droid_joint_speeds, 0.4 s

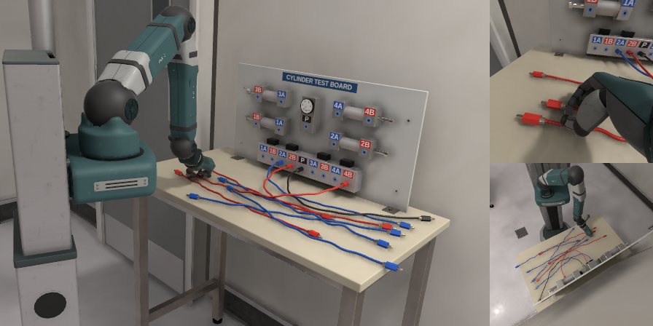R joints -44 53 125 -47 50, 406 382 849, -6 58 -81, 99 11 0, 0, tips 19 33 106, 20 50 107, 6 43 73. Torso joints 705. Base. Camera -114 -1030 1396, 42 85 -31, 90 -43 5

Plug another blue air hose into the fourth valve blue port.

[0.01, -0.25, 0.06, 0.20, 0.00, 1.00, 0.002, 0.011, -0.002, 0.001, -0.007, -0.004, 0.000, 0.000, -0.007, 0.000, 0.000, 0.000, 0.000]
